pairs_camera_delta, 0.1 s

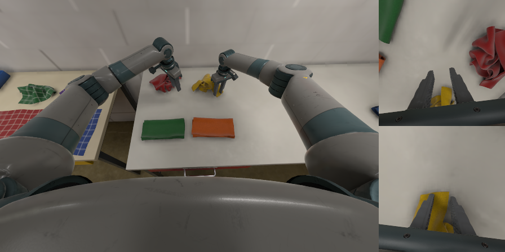R 196 -231 916, 0 47 88, -88 41 -22, 36. L -78 -239 808, 14 35 92, -65 -67 35, 36. Base. Head 0 62. Camera 1547, 0 -47 -89

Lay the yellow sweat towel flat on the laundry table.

R: position x=+0 y=+2 z=+3
